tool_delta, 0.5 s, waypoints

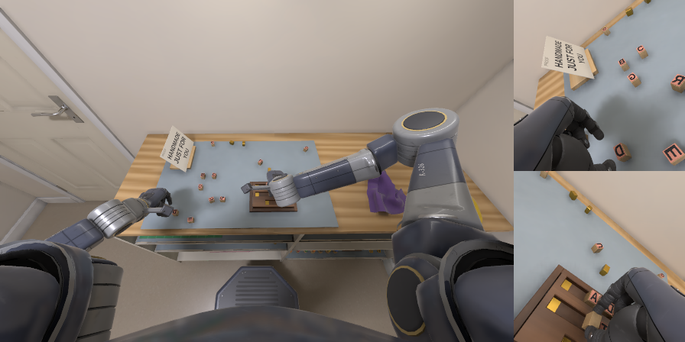R 56 596 329, 0 100 0, -1 0 100, 7, tips 15 31 124, 16 61 125, 6 45 63, -10 43 56, -22 42 51. L -325 592 254, 0 100 0, 9 0 -100, 16, tips 16 -25 124, 15 -69 125, 7 -43 74, -10 -40 66, -21 -39 59. Base. Head 0 54. Camera 663, 0 81 58, 100 0 0

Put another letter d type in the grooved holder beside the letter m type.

R499501501500500500493t502512496i502488496m500500500r500500500l501499500 L501500500500500500499t500500501i500500500m500500500r500500500l500500500 B500500500 E500500
